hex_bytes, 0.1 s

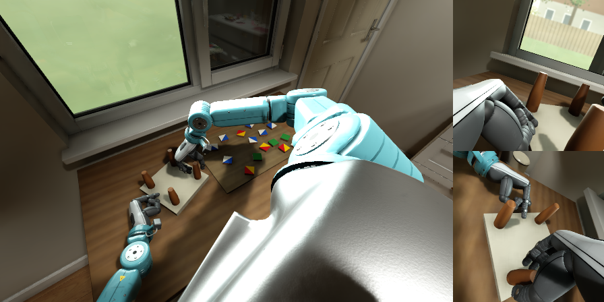R -114 519 405, 30 95 1, -95 30 -5, 35, tips 15 22 124, 21 72 125, 4 72 125. L -248 573 322, 33 46 83, 89 16 -44, 0, tips 21 -44 80, 17 -50 125, 6 -43 74. Base. Head -57 47. Camera 1384, 0 73 69, 100 0 0

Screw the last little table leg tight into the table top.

8008008007FF73C579A21800800800800800800800800800800800800800800800FFF800800800800800800800800800800800800800800
